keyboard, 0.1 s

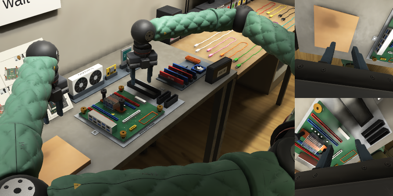R -2 703 1131, -1 100 0, 94 1 33, 56. L -272 648 820, 0 100 0, 65 0 76, 42. Camera 823, 2 57 82, 100 -3 0

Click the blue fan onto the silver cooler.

R> d16 w17 q2 z16
